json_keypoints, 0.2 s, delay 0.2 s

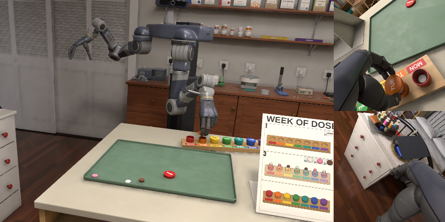R 420 -370 1101, 0 0 -100, 97 -26 0, 96, tips 15 -12 123, 21 106 124, 4 106 125, -13 107 122, -28 104 102. L 169 513 873, 0 0 -100, -52 -86 -1, 35, tips 16 -20 124, 24 -70 125, 6 -70 125, -10 -43 56, -22 -42 51. Base. Camera 1013 1368 1290, -57 -77 -27, -81 58 7
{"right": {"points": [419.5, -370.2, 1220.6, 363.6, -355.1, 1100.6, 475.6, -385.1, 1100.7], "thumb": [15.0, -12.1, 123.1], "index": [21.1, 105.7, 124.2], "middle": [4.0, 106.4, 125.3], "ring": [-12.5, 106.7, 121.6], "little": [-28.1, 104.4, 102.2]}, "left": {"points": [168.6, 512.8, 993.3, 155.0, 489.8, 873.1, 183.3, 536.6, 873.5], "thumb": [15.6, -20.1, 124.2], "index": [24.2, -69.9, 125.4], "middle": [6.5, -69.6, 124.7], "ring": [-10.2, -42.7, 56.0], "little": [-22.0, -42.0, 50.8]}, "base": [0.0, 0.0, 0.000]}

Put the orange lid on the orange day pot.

{"right": {"points": [419.9, -370.0, 1220.6, 363.9, -355.0, 1100.5, 476.0, -385.0, 1100.6], "thumb": [14.9, -12.0, 123.1], "index": [21.1, 105.6, 124.3], "ring": [-12.6, 106.7, 121.6]}, "left": {"points": [164.8, 512.8, 992.9, 154.6, 495.9, 872.9, 175.3, 530.2, 873.0], "thumb": [17.0, -35.1, 121.2], "index": [23.3, -62.9, 124.0], "middle": [6.3, -62.9, 122.7], "ring": [-10.3, -42.9, 55.7], "little": [-21.6, -42.0, 50.8]}}
